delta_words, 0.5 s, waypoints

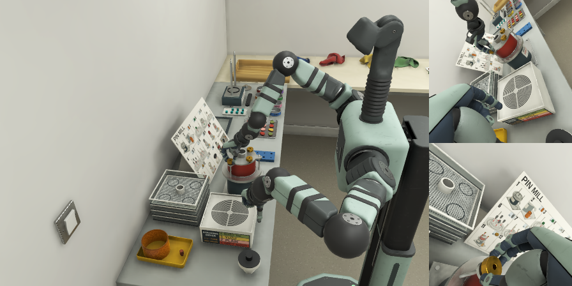R 19 902 1235, 1 100 1, -75 0 67, 19, tips 14 22 104, 20 54 105, 5 54 105, -8 36 47. L 84 825 849, 0 100 0, 31 0 -95, 41, tips 13 -2 104, 12 -76 106, 5 -37 63, -8 -34 56. Base. Camera 1118, -3 55 84, 100 5 0

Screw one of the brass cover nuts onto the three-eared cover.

R left 1 down 2 near 1 cw 14 close 14t503520494i498490497m500492497r500499500 L right 0 tipaway 0 close 1t500500500i500501500m500500501r500500499 B500500500
